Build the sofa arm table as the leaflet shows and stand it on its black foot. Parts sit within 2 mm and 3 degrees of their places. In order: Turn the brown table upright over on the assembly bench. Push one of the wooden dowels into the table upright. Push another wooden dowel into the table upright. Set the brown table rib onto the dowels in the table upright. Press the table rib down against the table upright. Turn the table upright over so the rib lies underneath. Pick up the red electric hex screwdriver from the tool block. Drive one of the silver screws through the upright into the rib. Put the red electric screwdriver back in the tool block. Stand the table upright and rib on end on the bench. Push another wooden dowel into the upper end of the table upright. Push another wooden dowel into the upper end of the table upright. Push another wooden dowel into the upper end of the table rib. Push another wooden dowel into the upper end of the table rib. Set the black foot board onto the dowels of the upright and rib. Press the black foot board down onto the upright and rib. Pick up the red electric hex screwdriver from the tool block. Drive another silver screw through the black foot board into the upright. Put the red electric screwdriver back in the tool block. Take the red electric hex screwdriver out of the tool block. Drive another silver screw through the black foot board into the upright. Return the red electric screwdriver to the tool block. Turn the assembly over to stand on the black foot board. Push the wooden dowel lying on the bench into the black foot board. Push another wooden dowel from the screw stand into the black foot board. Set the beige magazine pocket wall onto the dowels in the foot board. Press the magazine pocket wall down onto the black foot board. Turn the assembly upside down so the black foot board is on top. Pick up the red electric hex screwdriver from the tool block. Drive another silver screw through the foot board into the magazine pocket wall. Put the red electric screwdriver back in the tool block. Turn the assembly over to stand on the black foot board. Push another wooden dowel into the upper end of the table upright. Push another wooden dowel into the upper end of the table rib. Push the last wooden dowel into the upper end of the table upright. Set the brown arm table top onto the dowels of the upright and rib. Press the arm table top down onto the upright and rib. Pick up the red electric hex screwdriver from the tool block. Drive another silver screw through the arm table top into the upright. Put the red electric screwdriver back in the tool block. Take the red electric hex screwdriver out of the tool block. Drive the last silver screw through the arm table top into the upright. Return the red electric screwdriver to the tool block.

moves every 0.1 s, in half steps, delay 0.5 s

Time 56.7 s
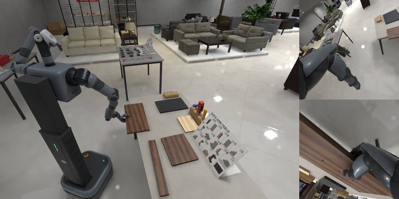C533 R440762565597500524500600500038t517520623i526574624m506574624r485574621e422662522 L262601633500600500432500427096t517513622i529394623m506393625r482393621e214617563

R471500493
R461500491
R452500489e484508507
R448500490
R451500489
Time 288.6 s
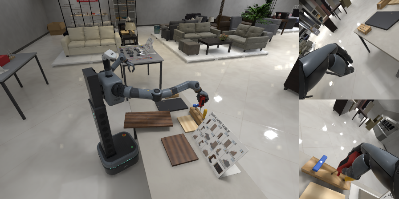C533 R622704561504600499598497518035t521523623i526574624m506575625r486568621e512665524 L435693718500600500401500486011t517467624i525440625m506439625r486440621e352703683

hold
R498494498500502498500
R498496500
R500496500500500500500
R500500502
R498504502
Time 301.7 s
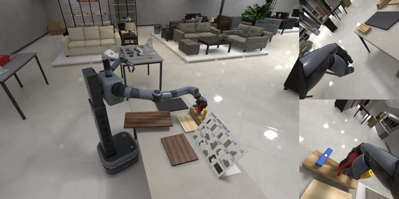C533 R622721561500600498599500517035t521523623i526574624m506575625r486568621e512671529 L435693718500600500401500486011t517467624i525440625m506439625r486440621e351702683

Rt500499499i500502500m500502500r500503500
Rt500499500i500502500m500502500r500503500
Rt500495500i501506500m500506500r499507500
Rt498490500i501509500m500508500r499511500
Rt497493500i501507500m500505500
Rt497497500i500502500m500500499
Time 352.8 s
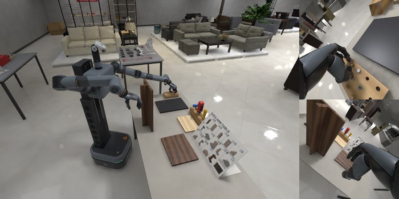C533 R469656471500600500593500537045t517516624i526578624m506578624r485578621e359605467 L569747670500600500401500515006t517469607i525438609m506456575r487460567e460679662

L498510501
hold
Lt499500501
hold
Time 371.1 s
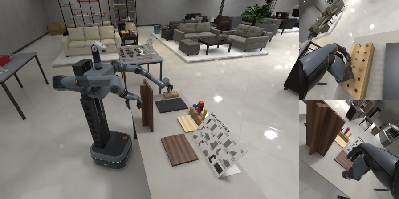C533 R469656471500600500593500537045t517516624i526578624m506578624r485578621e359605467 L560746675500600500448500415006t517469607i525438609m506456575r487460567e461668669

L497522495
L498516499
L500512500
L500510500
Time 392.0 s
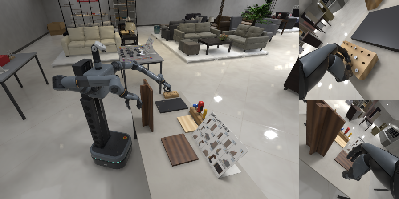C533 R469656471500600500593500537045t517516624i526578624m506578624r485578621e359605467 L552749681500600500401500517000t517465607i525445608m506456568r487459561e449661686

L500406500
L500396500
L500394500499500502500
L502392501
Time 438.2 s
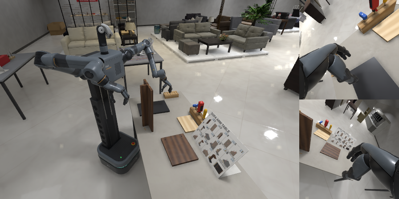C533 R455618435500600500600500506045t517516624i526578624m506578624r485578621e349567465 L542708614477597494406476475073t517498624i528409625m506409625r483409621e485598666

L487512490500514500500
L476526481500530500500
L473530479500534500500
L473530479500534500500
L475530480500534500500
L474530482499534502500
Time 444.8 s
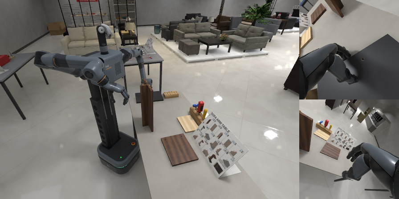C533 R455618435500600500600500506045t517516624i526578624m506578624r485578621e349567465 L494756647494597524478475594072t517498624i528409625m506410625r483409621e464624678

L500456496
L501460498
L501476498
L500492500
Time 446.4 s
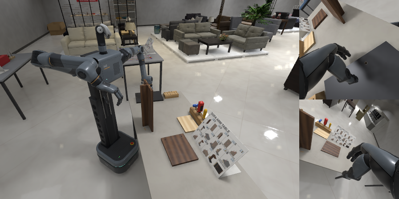C533 R439619436500600500600500499045t517516624i526578624m506578624r485578621e334567473 L493747643496597524485475596073t517498624i528409625m506409625r483409621e465614678

B438504425
B434505423
R499498504 B434505423
B433505422
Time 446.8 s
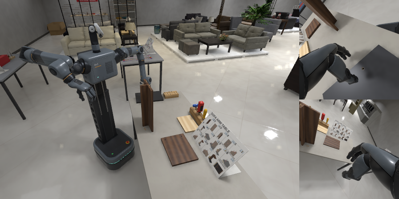C533 R396619443500600500598500481045t517516624i526578624m506578624r485578621e300567499 L486747638500597525502475597073t517498624i528409625m506409625r483409621e465614677

B435505424
B438504427
B440504430
B445504435
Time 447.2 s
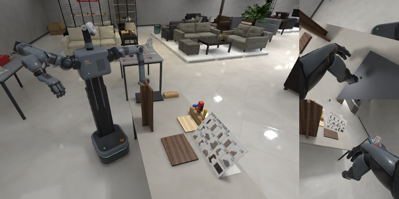C533 R342619464500600500591500459045t517516624i526578624m506578624r485578621e263567541 L476746632506597524525475594073t517498624i528409625m506409625r483409621e466614675

B450503441
B457503451
R505500495 B464502459
R506500494 B472502468
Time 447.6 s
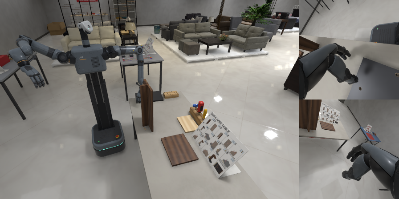C533 R297618497500600500579500439045t517516624i526578624m506578624r485578621e238567589 L466747630512597522546475586073t517498624i528409625m506409625r483409621e465614673

L501502497 B480501479
B488501488
R503504492 L502502499 B495501495
B494501496
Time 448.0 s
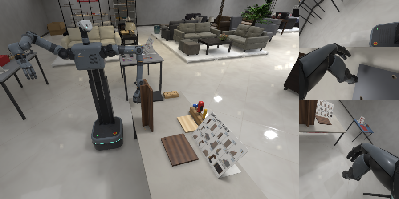C533 R272618523500600499569499428045t517516624i526578624m506578624r485578621e228567619 L459746629515597519558476578073t517498624i528409625m506409625r483409621e465614672

B487501494
B477501492
R497494514 B468501493
B460501493
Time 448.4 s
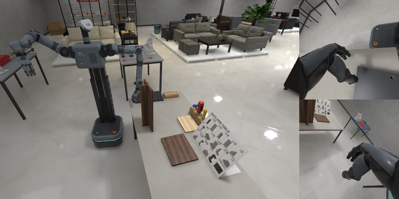C533 R264618535500600499565499424045t517516624i526578624m506578624r485578621e224567637 L456747630516597519562476574073t517498624i528409625m506409625r483409621e465614673

B453501491
B448501489
B442501488
B437501486
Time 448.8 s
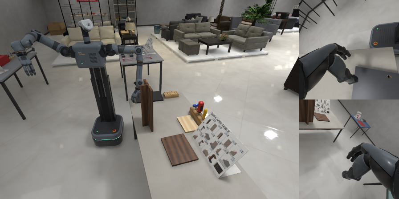C533 R260619542500600500563500422045t517516624i526578624m506578624r485578621e223567645 L455747633516597519564475572073t517498624i528409625m506409625r483409621e464614675

B434501485
B432500484
B431500483
B432500481
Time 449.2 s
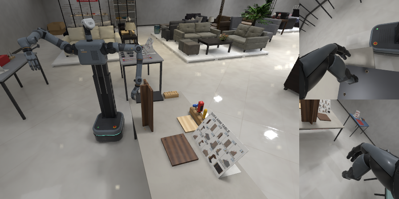C533 R253619572500600500559500419045t517516624i526578624m506578624r485578621e221567678 L452747652517597518568475569073t517498624i528409625m506409625r483409621e463614695

L501500497 B433501480
B435500481
B439500483
B445500484
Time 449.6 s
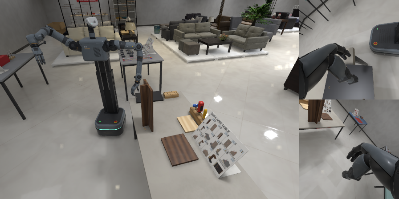C533 R247618603500600500555500416045t517516624i526578624m506578624r485578621e220567705 L450747674518597517571475566073t517498624i528409625m506409625r483409621e463614712

B450500483
B456500486
B464500488
B472500491
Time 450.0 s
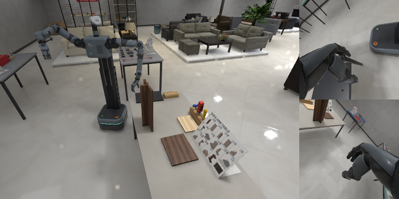C533 R242618641500600500550500413045t517516624i526578624m506578624r485578621e222567749 L449747699519597515575475561073t517498624i528409625m506409625r483409621e465614740

B481500494
B489500496
B494500502
B491500516
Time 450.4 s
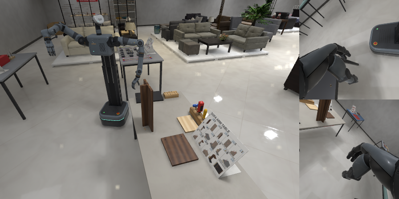C533 R240618665500600500546500411045t517516624i526578624m506578624r485578621e224567773 L448747714520597514578476558073t517498624i528409625m506409625r483409621e466614754

B483499534
R503496505 L502500506 B478499544
B480499539
B488499522
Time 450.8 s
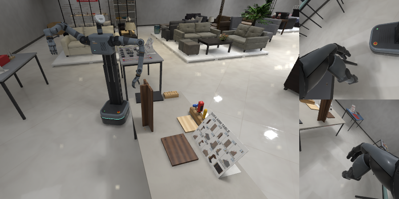C533 R240618672500600500545500411045t517516624i526578624m506578624r485578621e225567781 L449747719520597514578476557073t517498624i528409625m506409625r483409621e467614759

hold
R491510484
hold
hold
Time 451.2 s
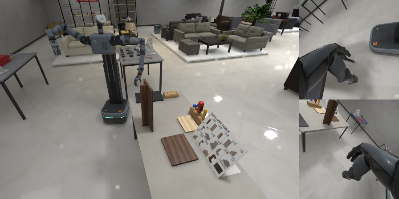C533 R254618669500600500555500416045t517516624i526578624m506578624r485578621e226568775 L456747740518597517571476566073t517498624i528409625m506409625r483409621e469614781

hold
hold
L500500500
hold
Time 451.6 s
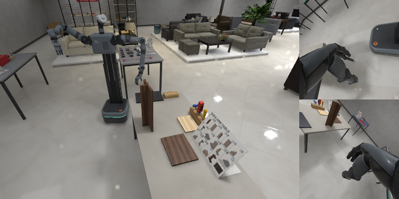C533 R254619668500600500556500417045t517516624i526578624m506578624r485578621e226567775 L456747741518597517570476567073t517498624i528409625m506409625r483409621e469614784

hold
B500500500
E494489
E482465
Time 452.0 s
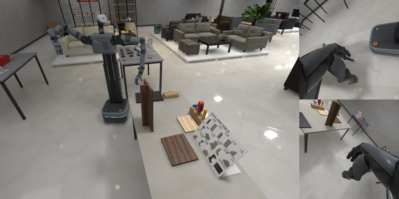C533 R255618669500600499555500417045t517516624i526578624m506578624r485578621e226567775 L456747742518597517571476566073t517498624i528409625m506409625r483409621e469614783

E468437
E459421
E461425
E474449
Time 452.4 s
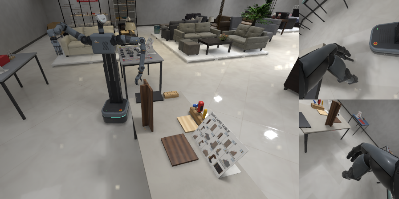C533 R254619668500600500555500417045t517516624i526578624m506578624r485578621e226567775 L456747741518597517571475566073t517498624i528409625m506409625r483409621e469614783

hold
hold
hold
hold
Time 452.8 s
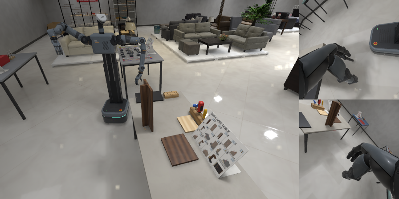C533 R254618669500600500555500417045t517516624i526578624m506578624r485578621e226567775 L456747741518597517571476566073t517498624i528409625m506409625r483409621e469614783

hold
hold
hold
B499500506
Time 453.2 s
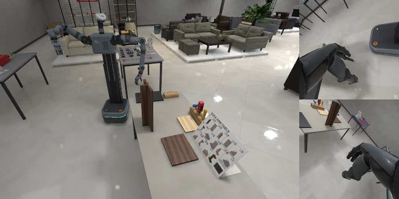C533 R254618669500600500555500417045t517516624i526578624m506578624r485578621e226567775 L456747741518597517571476566073t517498624i528409625m506409625r483409621e469614783

B498500516
B497500529
R503498500 L501500502 B495500539
L502500503 B494500549
R503500500 B493500557
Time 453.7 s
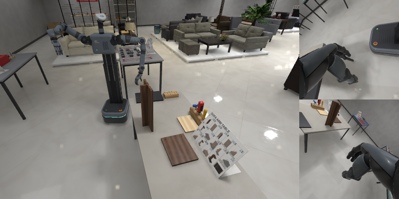C533 R254618669500600500555500417045t517516624i526578624m506578624r485578621e226567775 L456747741518597517571476566073t517498624i528409625m506409625r483409621e469614783

R503500501 B492500564
B491499569
B490499575
B490499577
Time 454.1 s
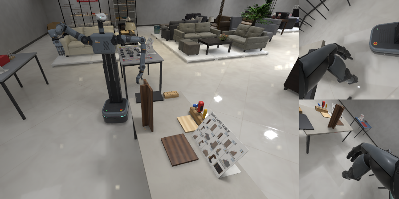C533 R263618663500600500561500421045t517516624i526578624m506578624r485578621e228567768 L459747751517597518565475571073t517498624i528409625m506409625r483409621e469614794

L501500502 B490499577
B491499577
B491499575
B491499571
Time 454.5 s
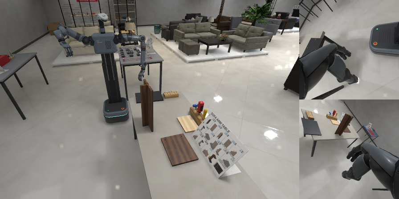C533 R293619653500600500577500437045t517516624i526578624m506578624r485578621e236568745 L465747782512597521548475584073t517498624i528409625m506409625r483409621e464614830

B492499564
B493499557
B493500549
R498500498 L500500498 B495500540
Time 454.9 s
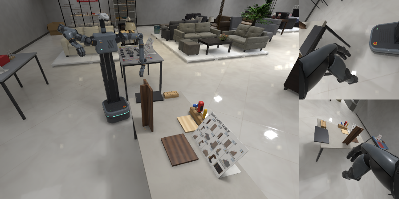C533 R326618650500600500590500457045t517516624i526578624m506578624r485578621e249568725 L463747816507597523527476593073t517498624i528409625m506409625r483409621e451614862

B496500530
L500500498 B498500520
R498502498 B499500509
L500500496 B504500506
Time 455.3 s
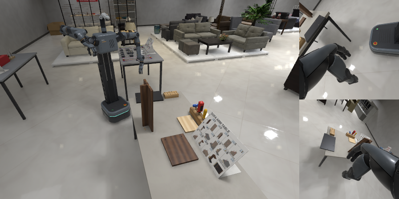C533 R353618653500600500597500475045t517516624i526578624m506578624r485578621e262568713 L455747842502597524509476597073t517498624i528409625m506409625r483409621e435614884

R498500498 B511500513
B520500527
L504500498 B528501541
R511504495 B535502552
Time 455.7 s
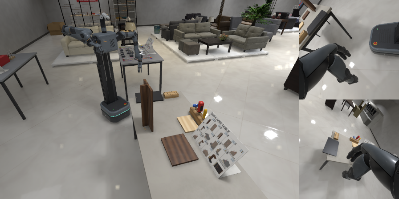C533 R364618656500600500598500482045t517516624i526578624m506578624r485578621e267568709 L451747852500597524501476597073t517498624i528409625m506409625r483409621e429614890

L504502501 B541502559
R506500501 B547503564
B551503570
B556504576
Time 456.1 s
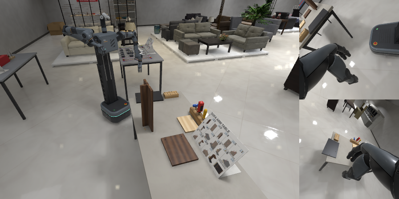C533 R371618654501600500599499486045t517516624i526578624m506578624r485578621e274567704 L451747853500597524497476597073t517498624i528409625m506409625r483409621e430614890

R506502500 L502502501 B557504578
B558505579
B558505579
B556505575
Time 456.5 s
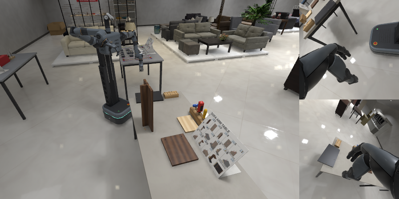C533 R410618650500600500600500503045t517516624i526578624m506578624r485578621e305568683 L455747860495597524481476595073t517498624i528409625m506409625r483409621e427614893

B552504569
B548504562
B543503555
B537502547
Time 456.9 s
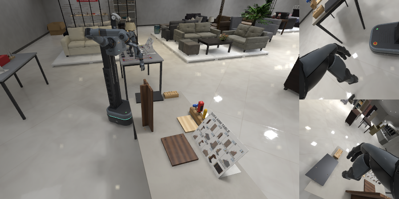C533 R471619657500600500596500529045t517516624i526578624m506578624r485578621e367568659 L458747872489597522457475587073t517498624i528409625m506409625r483409621e421614897

R494498500 L500500500 B530502537
B522501528
L497498500 B513501517
R490496498 L499498498 B505501506
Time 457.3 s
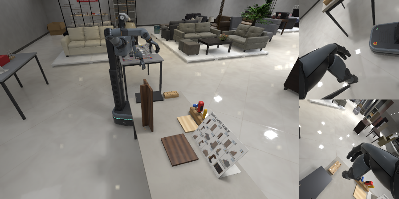C533 R512619673500600500588500547045t517516624i526578624m506578624r485578621e402568655 L458747881485597519441475577073t517498624i528409625m506409625r483409621e418614898

B501501498
B500501489
B499501481
R504502499 B499501472
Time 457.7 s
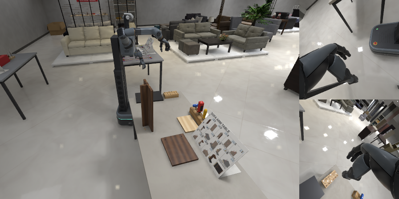C533 R538619687500600500581500558045t517516624i526578624m506578624r485578621e432568655 L459747886482597517432475569073t517498624i528409625m506409625r483409621e416614898

R502502496 B500501464
L502498499 B501501457
B500501450
B500501443
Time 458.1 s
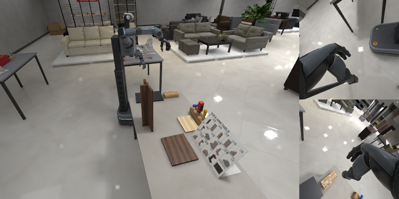C533 R536618686500600500582500557045t517516624i526578624m506578624r485578621e431567655 L460747886483597517432476569073t517498624i528409625m506409625r483409621e418614898

B500501437
L500500500 B500501432
R498500499 L501500498 B500501428
B501501424
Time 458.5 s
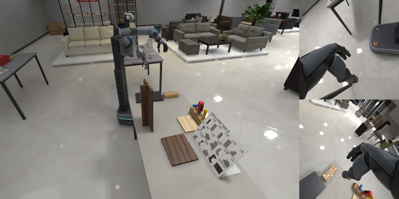C533 R525618671500600500589500547045t517516624i526578624m506578624r485578621e414567654 L474747879485597519441476577073t517498624i528409625m506409625r483409621e437614896

B501501421
L500500500 B501501419
B500501417
B500501417
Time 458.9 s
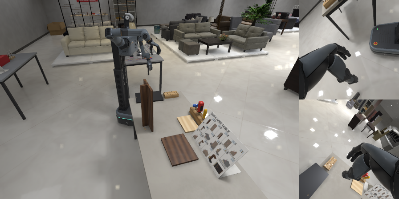C533 R506618653500600500595500531045t517516624i526578624m506578624r485578621e396567656 L491747868489597522455476586073t517498624i528409625m506409625r483409621e455614892

B501501418
B501501421
B501501421
B501501424
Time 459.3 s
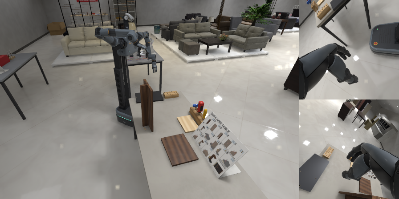C533 R472618633500600500600500505045t517516624i526578624m506578624r485578621e362567667 L514747843495597524480476595073t517498624i528409625m506409625r483409621e489614874

B501501430
B501502434
B501502440
L500500502 B501502446
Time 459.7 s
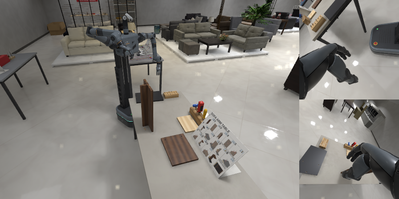C533 R440618624500600500599500483045t517516624i526578624m506578624r485578621e344567678 L527747820500597524501476597073t517498624i528409625m506409625r483409621e506614859

B501502452
R502500502 B501502459
B501502467
R502500499 B501502475
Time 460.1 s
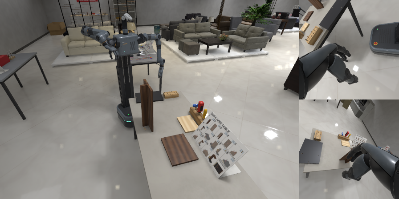C533 R403618622500600500591500459045t517516624i526578624m506578624r485578621e322567700 L536747791506597524524475594073t517498624i528409625m506409625r483409621e526614831

L501500502 B501502483
R504500499 B501502491
hold
hold
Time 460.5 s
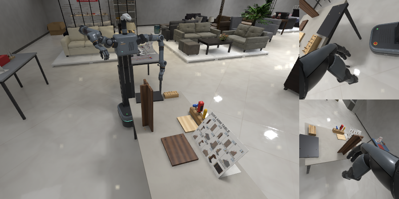C533 R384618625500600500585500448045t517516624i526578624m506578624r485578621e314567710 L537747775509597523536475590073t517498624i528409625m506409625r483409621e532614819

L500500500
hold
R498500501
hold
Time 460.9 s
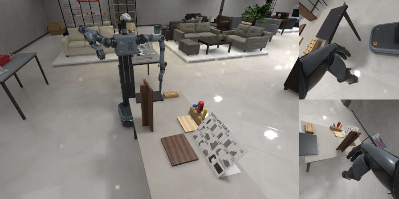C533 R377618626500600500582500443045t517516624i526578624m506578624r485578621e311567715 L537747769510597522541475588073t517498624i528409625m506409625r483409621e534614812

hold
hold
R500502500 L500502500 B500500500
R500508500e500508500 L500508500e500508500
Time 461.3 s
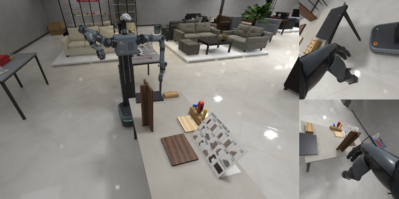C533 R377618626500600500582500443045t517516624i526578624m506578624r485578621e311568715 L537747769510597522541476588073t517498624i528409625m506409625r483409621e534614812

R500516500e500518500 L500516500e500516500
R500524500e500526500 L500524500e500524500
R500532500e500532500 L500530500e500530500
R500540500e500538500 L500538500e500538500
R500544500e500540500 L500546500e500546500
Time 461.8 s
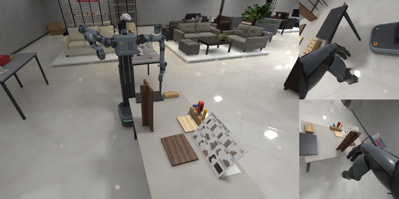C533 R377619626500600500582500443045t517516624i526578624m506578624r485578621e311568715 L537747769510597522541476588073t517498624i528409625m506409625r483409621e534615812

R500550500e500542500 L500552500e500552500
R500548500e500542500 L500548500e500548500
R500544500e500542500 L500544500e500544500
R500540500e500542500 L500542500e500542500
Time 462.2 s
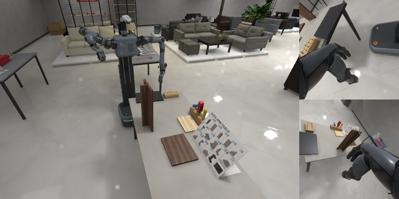C533 R377624626500600500582500443045t517516624i526578624m506578624r485578621e311573715 L537752769510597522541476588073t517498624i528409625m506409625r483409621e534620812

R500540500e500542500 L500540500e500540500
R500542500e500542500 L500540500e500540500
R500540500e500542500 L500540500e500540500
R500540500e500542500 L500540500e500540500
